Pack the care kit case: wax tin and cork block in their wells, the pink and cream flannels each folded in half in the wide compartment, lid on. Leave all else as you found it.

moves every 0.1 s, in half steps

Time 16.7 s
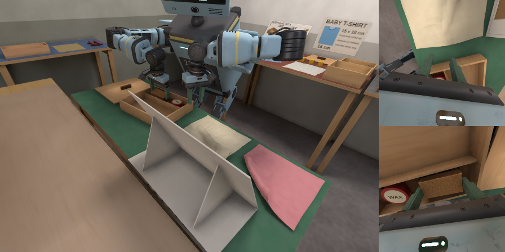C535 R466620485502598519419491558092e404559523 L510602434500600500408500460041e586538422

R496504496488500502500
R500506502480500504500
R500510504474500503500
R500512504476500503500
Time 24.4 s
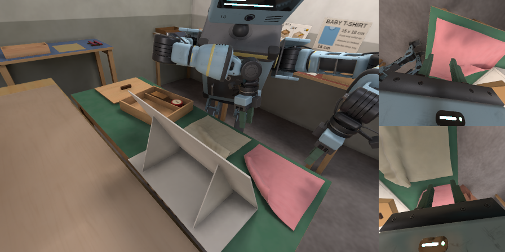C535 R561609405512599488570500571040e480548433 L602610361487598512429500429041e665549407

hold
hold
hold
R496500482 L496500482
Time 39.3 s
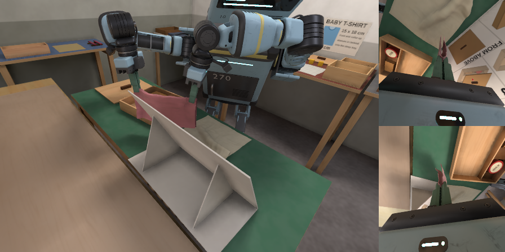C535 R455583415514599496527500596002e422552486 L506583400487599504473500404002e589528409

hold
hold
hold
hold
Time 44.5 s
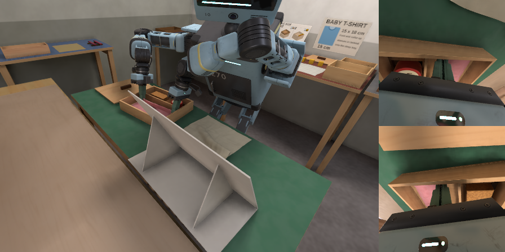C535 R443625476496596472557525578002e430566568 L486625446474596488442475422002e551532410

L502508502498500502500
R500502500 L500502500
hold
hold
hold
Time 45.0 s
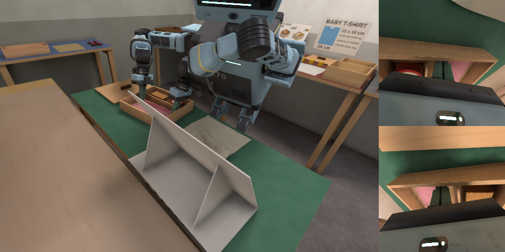C535 R443625477497596471557526578002e431566569 L486625446473596488442474422002e551532410

R500500500500500500514 L500500500500500500514
hold
hold
hold
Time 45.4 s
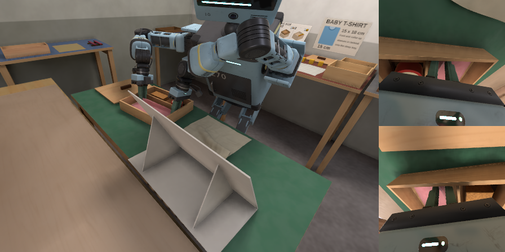C535 R443625477497596471557526578016e431566569 L486625446473596488442474422016e551532410

R500496502502500500500 L500496502500500498500
R506480508508500496500 L506480508506500494500
R510462512512500490500 L510462514514500490500
R510444512512500490500 L510446512514500490500
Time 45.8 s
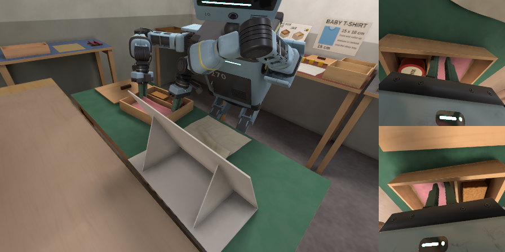C535 R444621478500597476557520579016e430565568 L488621448477597493442481421016e552532408

R512436506510500492524 L510440504510500492524
R530448485506502494500 L524448485506500496500
R551466459504502496500e476482435 L541464461504502498500
R569484442504504496500 L558482439504502498500e571486452
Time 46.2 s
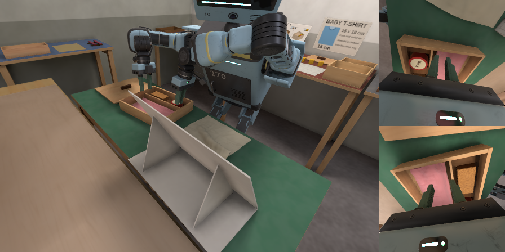C535 R450610475504598481559513580040e427562560 L493610445481598498440487421016e561528402

R582494434504504496500 L570494428504504498500e583494446
R584502432502504496500 L574500426504504498500e591504444
R584502432502504496500 L574502426504504496500e593508450
R584500432502504496500 L574502426504504496500
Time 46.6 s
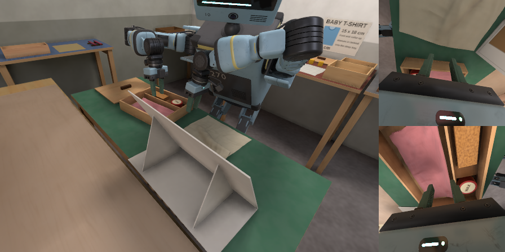C535 R469609460506598484562509578040e424559535 L509609428482598502438490422040e581528391

R584500432502504496500 L574502426504504498500
R584500432502504494500 L574502426504502498500
R584500432502504494500 L574500426504502496500e597520478
R584500432502504496500 L572500428504504496500e599532480
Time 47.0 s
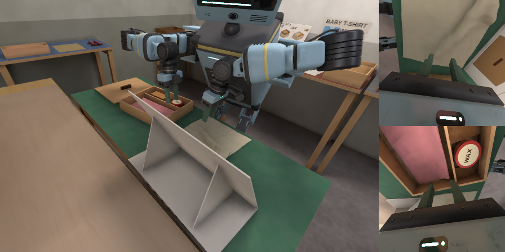C535 R488609445509599486565505576040e428559508 L525609412484599506436494423040e603533383

R582500434502504496500 L572502428504504498500e598546484
R580500434502504496500 L574502424504504498500
R571502442502504496500 L572500426504504496500
R553510459502504496500e537502445 L568500430
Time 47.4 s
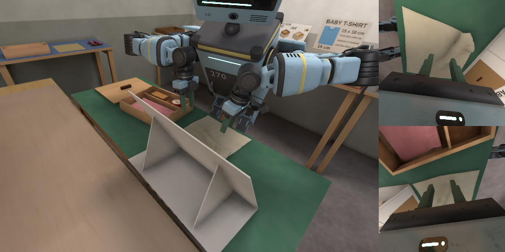C535 R505609431512599488567501574040e439558487 L542609395486599510433498425040e625542382

R531518477e521506470 L562502437502502498500
R512512488e508506488 L545510457502502498500
Re502500498 L525516477502502498500
R498500500 L510512488
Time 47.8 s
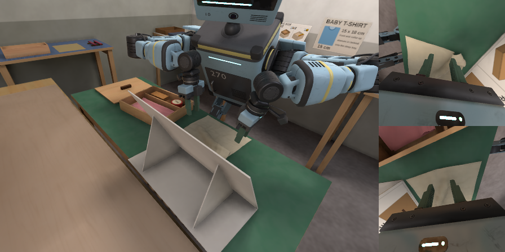C535 R510612428512599488568500574040e442559483 L552611385487598512432500426040e635546383

L502506494
L500502498
hold
hold
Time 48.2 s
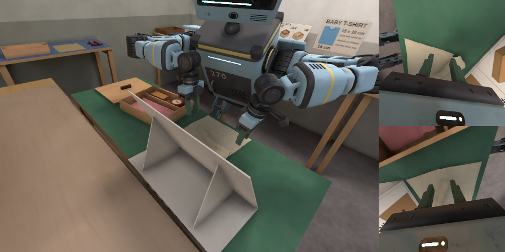C535 R509612428512599488568500574040e442559483 L552612384487598512432500426040e635546383

R500516498 L496516514500504500492
R500532498500498500500 L491536528500510500500
R502544498 L489548534500512500494
R502548498500498500500 L489552530500510500500
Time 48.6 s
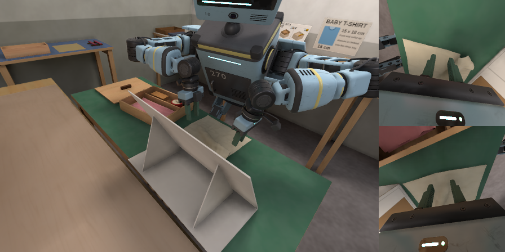C535 R510620427513599488567500574040e442562482 L550620390488599512427500431030e632548382

R500544498 L492550516500506500500
R500540500500498500500 L492542502e482510494
R500530498 L486524488
R500524500 L478510479
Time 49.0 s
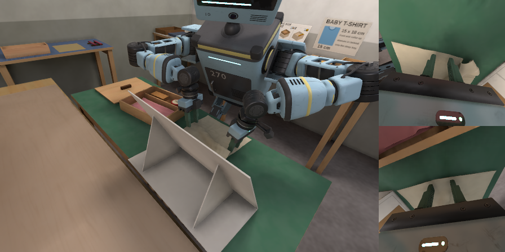C535 R510627427513599488566500575040e442567482 L547628389488598513426500433030e628551380

R500520500 L484510484
R500516500 L494514494
R500508500 L498510498
hold
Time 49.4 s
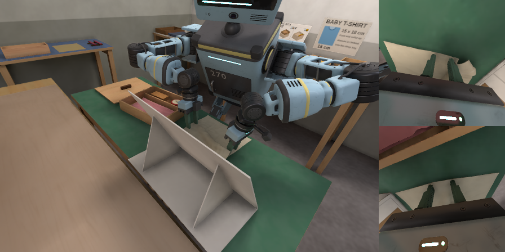C535 R510629427513598488566500575040e442569482 L546629388488599513426500433030e626551380

R500510500500500498492 L498510498500500500492
hold
R500510498500500500492 L500510500502500500492
hold
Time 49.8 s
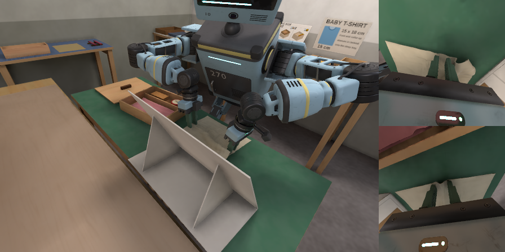C535 R510629427513598488566500575027e442569482 L546629388488598513426500433016e626551379

R498510500500500500492 L502510500500500500493
hold
R498510500502500500492 L502510500500500498497
hold
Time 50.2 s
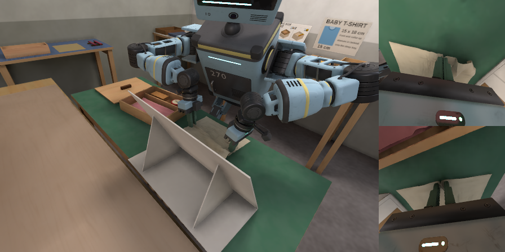C535 R510629427514598489566500575012e442569482 L546629388488599512426500433000e626551380

R498510498500500502495
hold
R500510500500500500497
hold
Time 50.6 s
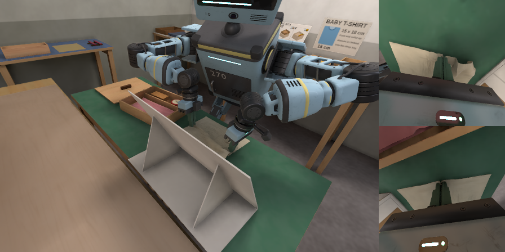C535 R510629427513598488566501575002e442569482 L546629388488599512426500433000e625551379

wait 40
L500500498
L498492498502500500539
L496490498
L494494498
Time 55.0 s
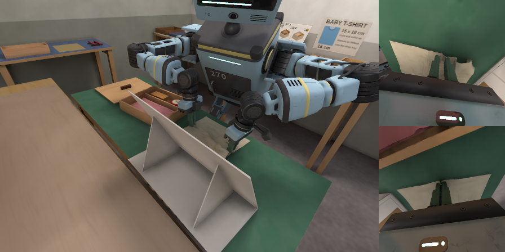C535 R510629427513598488566500575002e442569482 L545627388489598513426500433020e625551380

L492500500
L492502500
L496504498
L498508498
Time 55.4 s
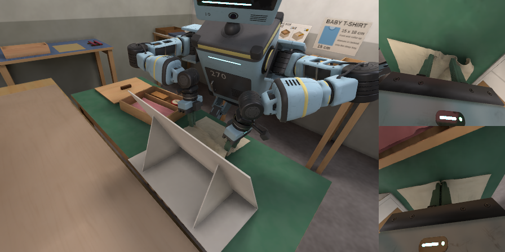C535 R510629427513598488566500575002e442569482 L544627388488598513426500433039e624551379

L500512500
L500514500
hold
L500510500500500500492
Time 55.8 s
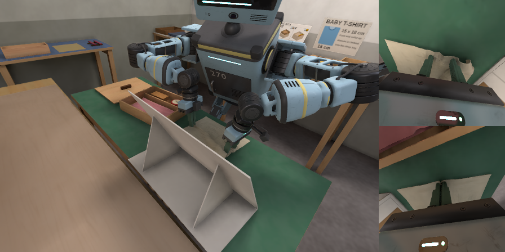C535 R510629427513598488566501575002e442569482 L544629388488598513426500433039e624552379

hold
L500510500500500500492
L500510500500500500492
hold
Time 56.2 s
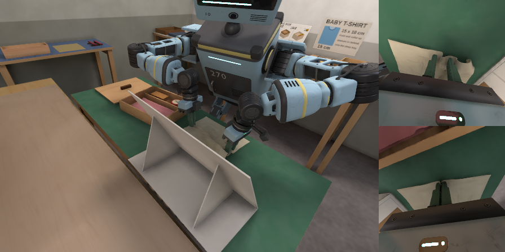C535 R510629427513598488566501575002e442569482 L544629388488599512426499433025e624552379

L500510498502500500492
hold
L500510498500500500493
hold
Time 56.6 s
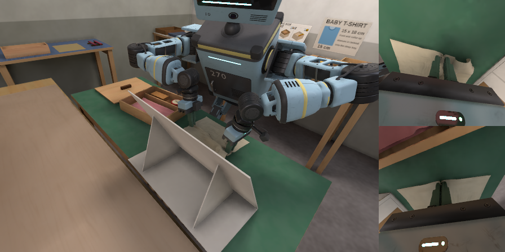C535 R510629427513598488566501575002e442569482 L544629388488598513426499433011e624552379

L502510500500500498496
hold
L502510500500500500497
hold
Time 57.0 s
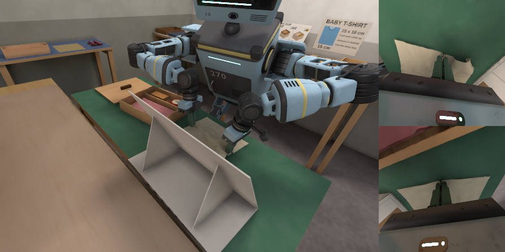C535 R510629427513598488566501575002e442569482 L544629387488598512426499433003e624552379

hold
L502510500502500498500
hold
hold
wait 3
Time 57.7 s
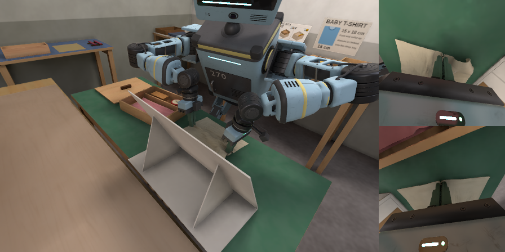C535 R510629427513598488566501575002e442569482 L544629387488598513426500432003e624552379

R500488500 L502490500
R500468500 L502468500e506482504
R496446500e498464502 L498446502e506472506
R492434502502502500500 L496434506498498500500e504466508
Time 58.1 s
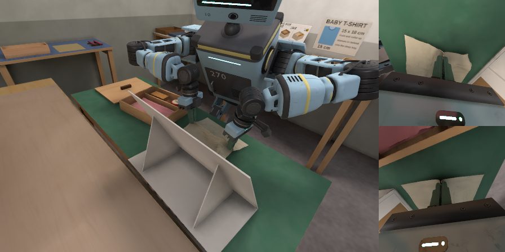C535 R509623427513598488566500575002e442565483 L544622388488598513426500433003e625549380

R486420502502504502500 L492424508498496498500
R480414504502504502500 L490416512498496496500
R476410503502504502500 L486412514498494498500
R470414507504502502500 L480414516498494498500
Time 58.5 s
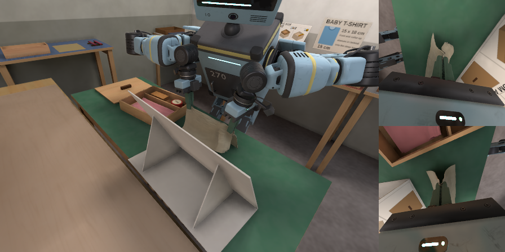C535 R505604428512599489568500573002e441555485 L541604390489599511429500430003e624540382

R456424515 L465424523500494498500e464472503
R437438520 L447438533500494498500e446476501
R419458530500498502500 L427460540500494500500e426476502
R409478538502496502500 L415478544498494500500e412472508
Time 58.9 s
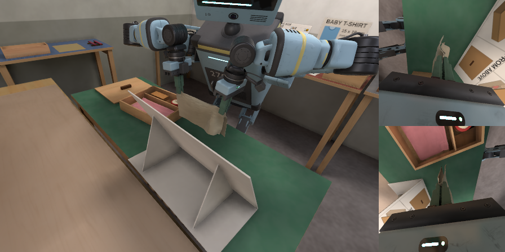C535 R492590432510599490568500573002e435549495 L531590397490599510432500427003e613534383

R405486540500496500500 L411486546500494500500e406478512
R405490540500496500500 L411490546500496500500e408484516
R407490540502494500500 L411492546500496502500e407486522
R405490540502494500500 L411490546500494502500e409486528
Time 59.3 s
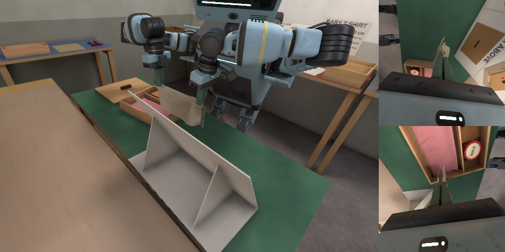C535 R474587440511599491566500576002e428551512 L513587406490599509434501425003e592530386

R405490540500494500500 L411490546500494502500e407490534
R407490540 L411490546500494500500e411496538
R405490540500496502500 L411490546500494500500e411498544
R407490538500494502500 L413490544498494502500e417500548
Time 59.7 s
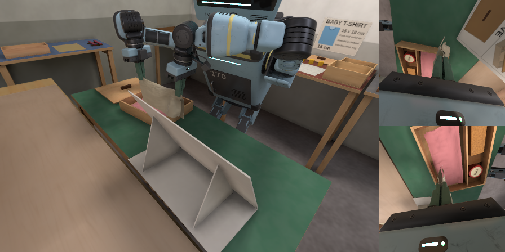C535 R450585450511599491562500578002e425553527 L491585418490599509438501422003e571528395

R411492536502494500500 L415490542e423502552
R419492534502496500500 L423492540500496502500
R439492525 L443492531
R460496517500498502500 L464496519500498500500
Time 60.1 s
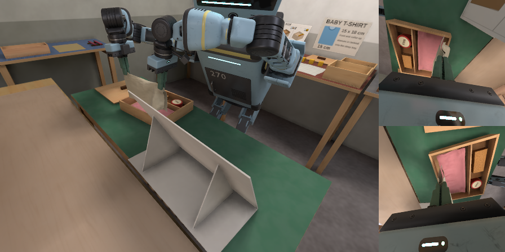C535 R432583457512599492560499580002e424554535 L474583426489599508440500420003e556530406

R480498508 L482498508500498500500
L494500502
R500500500
R500500500
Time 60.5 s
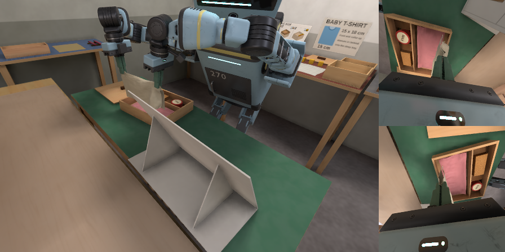C535 R430582458511599492559500581002e424554536 L472583427489599508441500419003e553530408

hold
hold
hold
hold
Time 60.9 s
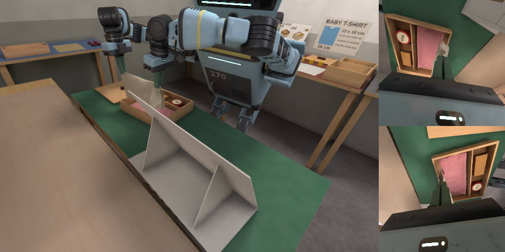C535 R429582458511599492559500581002e424554536 L472583427489599508441500419003e554530408

hold
L502500498
hold
hold
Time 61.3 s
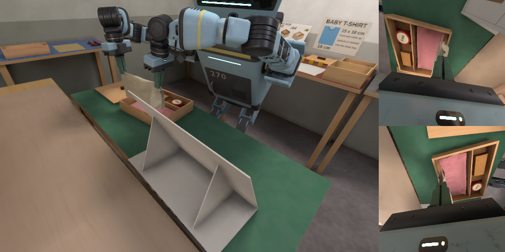C535 R429582458511599492559500581002e424554536 L472583427489599508441500419003e554530408

hold
R504520496500498500500 L502518512
R506540494 L506536520
R502552492 L504548514
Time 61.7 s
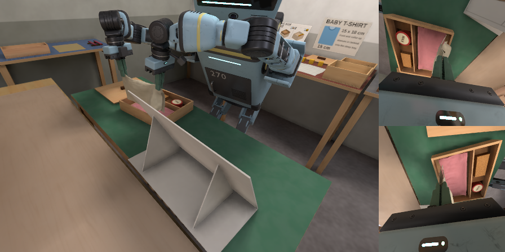C535 R430587457511599492559500581002e424556536 L473587429489599508441500419003e554531407

R498554490e498510504 L498552504500500502500
R494550488e500510500 L488550490
R494540492498500500500 L486542482498498502500
R506536508494500504500 L500538498494498504500
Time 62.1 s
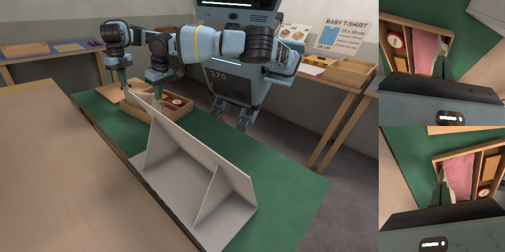C535 R429598455511599492559500581002e424559536 L471597428488599508441499419003e552536406

R519536530490498506500 L518538520492500506500
R525534543488500508500 L527534533490500508500
R527536545490500508500 L531534539490500508500e512474502
R529540545490500508500 L533538539490500508500e508474506
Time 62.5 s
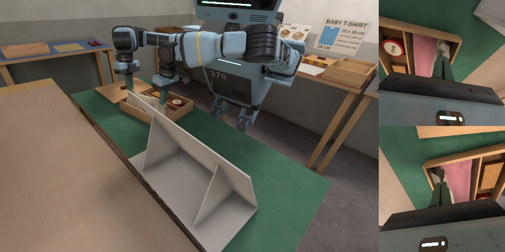C535 R434606463506599484558510581002e425563549 L476605434483599500441490420003e555534405

R529540543490500508500 L533540539490500508500
R527540541490500506500 L531540537490500508500
R523542537490500506500 L529542533490500508500
R517544530492498506500 L523544527492500506500
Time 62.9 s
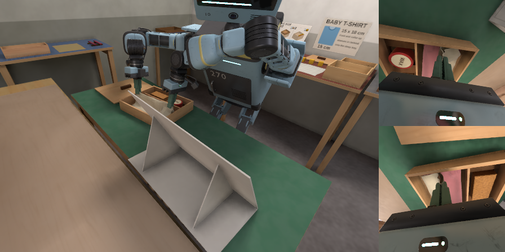C535 R440615472500597476557520579002e428565562 L483615442477597493442480421003e554530407

R513542522494500506500 L518542520492500504500
R510538516494500504500 L512536514494500504500
R508530512494500504500 L510530512494500504500
R504518508 L506518506
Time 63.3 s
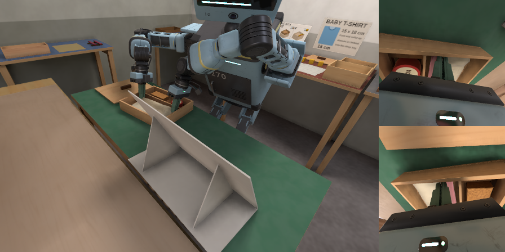C535 R443623476497596471556525579002e431567568 L486623446474596488443474422003e551531410

L502508502
R500502500
hold
hold
hold
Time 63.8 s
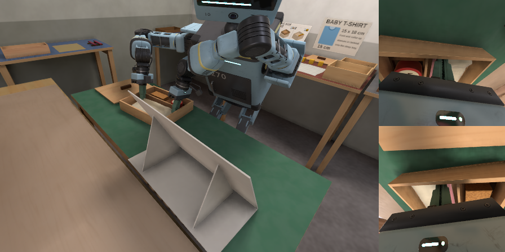C535 R443624477497596471557526578002e431567569 L486624446474596487443474422003e551531410

R500500500500500500514 L500500500500500500513
hold
hold
hold
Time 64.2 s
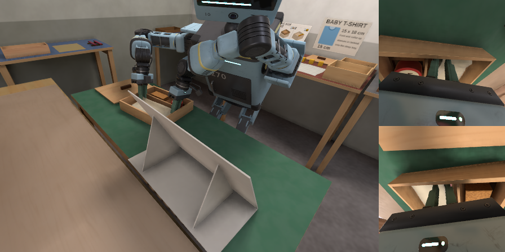C535 R443624477497596471557526578016e431567569 L486624446474596488443474422016e551531410

R502490504504500498500 L504488504504500498500
R508472510510500492500 L508470510510500492500
R510454512512500490500 L510454512512500490500
R508440512512500492500 L508442510512500492500
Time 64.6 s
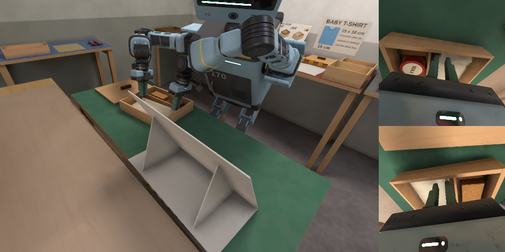C535 R444619479501597477558518580016e430566568 L488618448478597493442481421016e553530408

R502442512508494494534 L510440504508506496504e526478489
R492454516506482498500 L516448492502516500500
R481472522504474502500 L522464487500526502500
R475492525504470504500 L524480481500532502500
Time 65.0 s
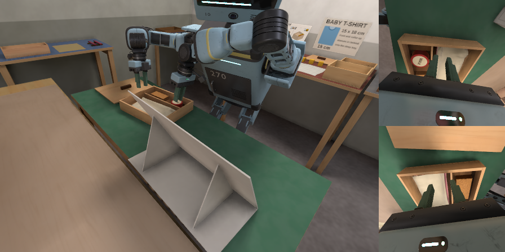C535 R442608482504598482548514587047e431564569 L491607447478598499433484427020e561526404

R473502527504466504500 L527490479500536504500
R473504527504464504500 L527492479500536504500
R473502527504464504500 L527492479498536504500
R473502527504466504500 L527492479498534504500
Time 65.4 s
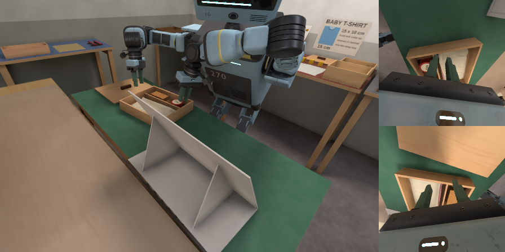C535 R437609488506599486523512597050e433564573 L497604442476597504416481448020e570528396

R473502527504466504500 L529492479500534504500
R473502527504464504500 L529490477500536504500e545510473
R473504529504464504500 L527490479498536504500
R473504529504466504500 L527492479498536504500
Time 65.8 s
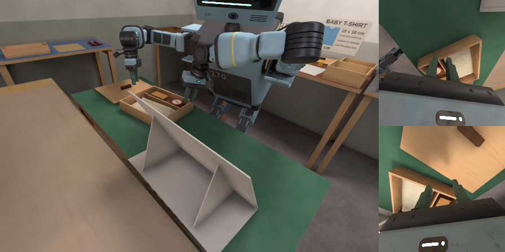C535 R431609494506599490496510599050e435564577 L503602437474596510406478473020e579531390

R471502527504466504500 L529492479500534504500
R473502525504466504500 L529492479500534504500
R473502527504466504500 L529492479498536504500
R471502529504464504500 L529490479498536504500
